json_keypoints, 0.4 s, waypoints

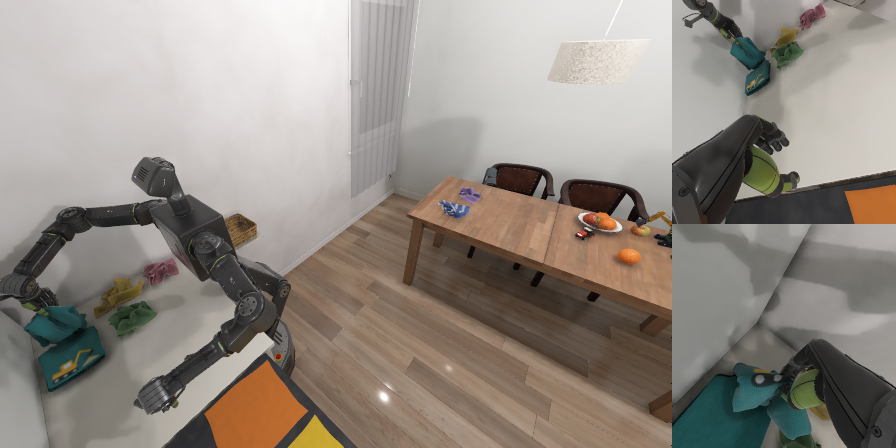R 554 -296 955, 5 9 -100, 8 -99 -8, 0, tips 10 40 123, 17 53 125, 4 55 126, -12 48 122, -28 49 109. L 367 359 890, 0 0 -100, -23 97 0, 41, tips 15 -19 124, 21 -75 126, 4 -75 125, -13 -76 121, -28 -77 109. Base. Camera 259 991 1774, -61 -54 -58, -64 77 -4
{"right": {"points": [547.8, -306.5, 1074.2, 553.0, -286.2, 955.6, 554.5, -306.1, 954.0], "thumb": [9.8, 40.2, 122.8], "index": [17.1, 53.4, 125.4], "middle": [4.2, 54.6, 125.6], "ring": [-12.3, 47.9, 122.3], "little": [-27.9, 49.3, 109.2]}, "left": {"points": [366.2, 358.7, 1010.3, 359.6, 388.6, 890.3, 373.8, 329.0, 890.3], "thumb": [15.0, -18.7, 124.5], "index": [21.1, -74.9, 125.6], "middle": [3.9, -75.1, 125.5], "ring": [-13.0, -75.7, 121.5], "little": [-27.8, -77.2, 109.4]}, "base": [0.0, 0.0, 0.000]}

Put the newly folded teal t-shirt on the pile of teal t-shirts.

{"right": {"points": [551.1, -175.7, 985.7, 556.3, -155.2, 867.1, 557.8, -175.1, 865.5], "thumb": [18.3, 65.0, 111.3], "index": [19.9, 38.0, 118.9], "middle": [4.4, 46.1, 121.9], "ring": [-12.2, 47.2, 122.0], "little": [-27.8, 49.3, 109.2]}, "left": {"points": [366.2, 358.8, 1010.3, 359.5, 388.8, 890.3, 373.8, 329.0, 890.3], "thumb": [15.1, -18.5, 124.5], "index": [21.0, -74.8, 125.6], "ring": [-12.9, -75.4, 121.5], "little": [-27.8, -77.4, 109.4]}, "base": [-0.1, 0.1, 0.000]}
